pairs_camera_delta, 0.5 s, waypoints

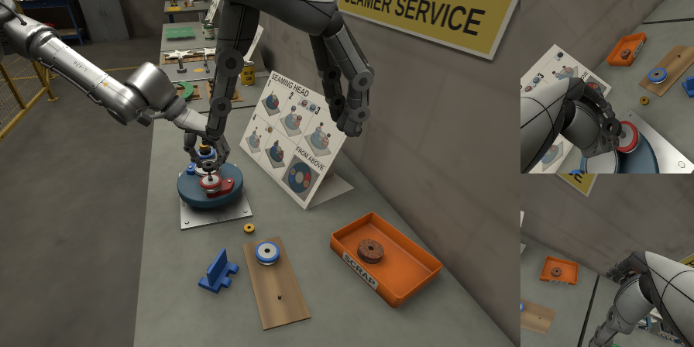R 18 -55 279, 2 80 60, 100 -7 5, 104, tips 9 -10 133, 25 112 135, 7 113 135, -11 113 131. L -134 -26 758, 3 80 60, -100 1 3, 27, tips 15 -28 134, 26 -71 135, 7 -72 135, -11 -47 60. Camera 1457, -2 -80 -60

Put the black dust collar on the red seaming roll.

R: position x=-1 y=+0 z=-1 rotation rx=+0.1 ry=+0.1 rz=-0.1 | L: position x=-1 y=+4 z=+2 rotation rx=+0.0 ry=+0.0 rz=+0.1 grip=-15 thumb thumb_x=+1 thumb_y=-20 thumb_z=-6 index index_x=-2 index_y=+11 index_z=-3 middle middle_x=+0 middle_y=+9 middle_z=-4 ring ring_x=+0 ring_y=+1 ring_z=+0
